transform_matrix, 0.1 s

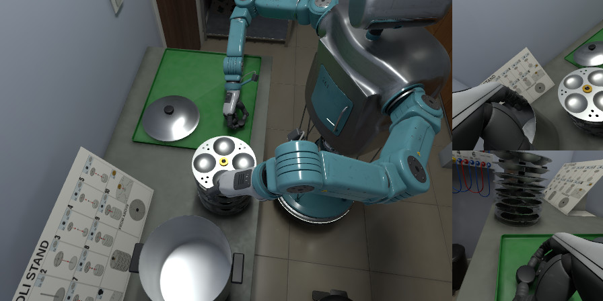R 431 -103 18, -28 47 -84, 86 50 0, 15, tips 17 25 107, 17 66 108, 7 44 70. L 604 301 368, -14 -3 -99, -88 45 11, 96, tips 15 12 123, 21 -106 124, 4 -106 125. Base. Camera 717 536 989, -17 -49 -86, -93 36 -2
right matrix: -0.419 0.865 -0.277 0.431 0.727 0.503 0.469 -0.103 0.544 -0.005 -0.839 0.018; gripper: 0.015; thumb: 0.017 0.025 0.107; index: 0.017 0.066 0.108; middle: 0.007 0.044 0.070
left matrix: -0.446 -0.884 -0.138 0.604 -0.890 0.454 -0.031 0.301 0.090 0.109 -0.990 0.368; gripper: 0.096; thumb: 0.015 0.012 0.123; index: 0.021 -0.106 0.124; middle: 0.004 -0.106 0.125
base: 0.000 0.000 0.000

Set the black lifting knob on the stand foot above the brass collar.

right matrix: -0.401 0.877 -0.264 0.436 0.737 0.480 0.476 -0.095 0.544 -0.004 -0.839 0.052; gripper: 0.001; thumb: 0.017 0.031 0.104; index: 0.018 0.058 0.105; middle: 0.007 0.044 0.067
